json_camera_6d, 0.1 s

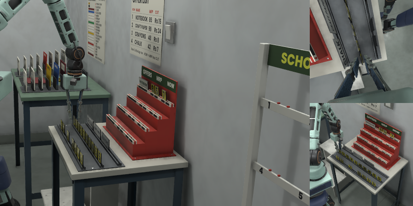R -366 53 1874, -6 97 23, -92 4 -38, 21. Base. Camera 572, 5 -97 -24
{"arm": {"position": [-0.366, 0.053, 1.874], "rotation": [0.376, 0.239, -0.895, -0.925, 0.038, -0.379], "gripper": 0.021}, "base": [0.000, 0.000, 0.000]}

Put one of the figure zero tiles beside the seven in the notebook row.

{"arm": {"position": [-0.365, 0.053, 1.874], "rotation": [0.377, 0.239, -0.895, -0.925, 0.039, -0.379], "gripper": 0.000}, "base": [0.000, 0.000, 0.000]}
